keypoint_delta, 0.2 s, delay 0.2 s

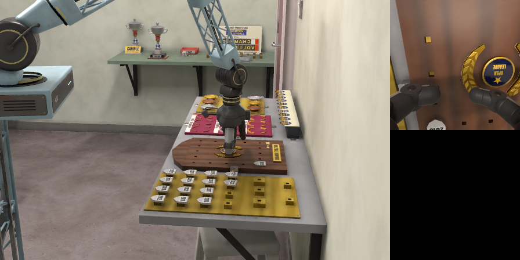R 125 604 1646, 2 100 7, 19 -7 98, 38, tips 0 -32 157, 30 121 160, 0 30 160, -30 118 163. Base. Camera 651, 0 30 95, 100 0 0

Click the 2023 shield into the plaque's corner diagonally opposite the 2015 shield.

R494502399498500506500501496t500499501i500505496m500500500r500507494 B500500500
